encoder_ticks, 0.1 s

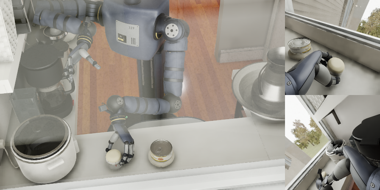R joints 113 33 -95 134 -146 80 -8, 498 17 279, 52 78 -35, 83 -56 1, 96, tips 15 -12 123, 21 106 124, 4 106 125, -13 107 122, -28 104 102. L joints 33 13 -28 100 -26 -92 113, 661 224 30, 74 -8 -67, -17 -98 -7, 56, tips 16 -12 124, 21 -83 125, 4 -82 125, -13 -76 122, -27 -78 109. Torso joints 682. Camera 1391 782 1253, -62 -35 -70, -45 89 -5
3334,2420,967,3571,391,2959,1960,96,15,-12,123,21,106,124,4,106,125,-13,107,122,-28,104,102,2425,2197,1725,3182,1751,998,3334,56,16,-12,124,21,-83,125,4,-82,125,-13,-76,122,-27,-78,109,682

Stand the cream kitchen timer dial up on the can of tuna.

3334,2420,967,3572,391,2959,1960,96,15,-12,123,21,106,124,4,106,125,-13,107,122,-28,104,102,2435,2195,1730,3197,1755,979,3316,41,15,-34,121,21,-71,124,4,-74,124,-13,-76,122,-27,-78,109,681
